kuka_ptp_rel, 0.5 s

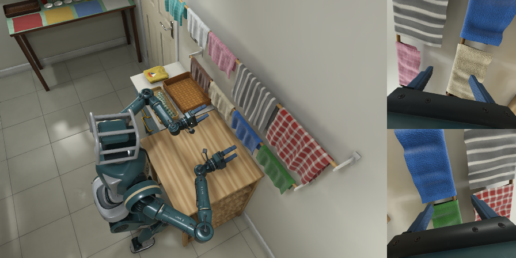R joints 71 56 -75 124 -20 -66 -1, 571 -210 308, 98 0 22, -22 1 98, 90. L joints 88 33 -90 119 -16 -86 1, 564 85 331, 97 0 24, 24 1 -97, 86. Torso joints 298. Base. Camera -5 -724 1510, 31 50 -81, 88 -48 3

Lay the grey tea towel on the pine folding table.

R: PTP_REL {A1 -1.79, A2 -5.04, A3 1.35, A4 -12.54, A5 -25.28, A6 4.75, A7 13.97}
L: PTP_REL {A1 -0.18, A2 -10.40, A3 -3.69, A4 -17.76, A5 -20.42, A6 2.60, A7 8.95}
L: GRIP(88.9)
SET_torso({t1 -1.1})
